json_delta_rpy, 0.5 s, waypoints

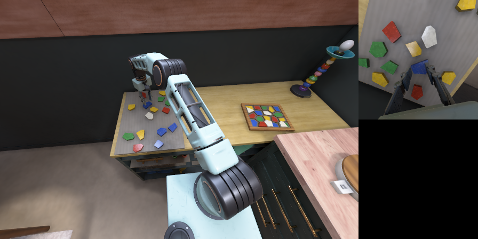R 642 289 896, -1 0 -100, -66 75 0, 44. Base. Head -6 54. Camera -7 128 1540, 58 -6 -81, -10 -100 0

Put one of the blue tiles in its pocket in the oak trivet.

{"arm": {"position": {"x": 5.1, "y": 12.6, "z": -18.0}, "rotation": {"roll": 0.4, "pitch": -0.4, "yaw": 0.1}}, "base": {"forward": 0.0, "left": -0.3, "turn_left": 0.0}, "head": {"pan": -0.1, "tilt": -0.2}}
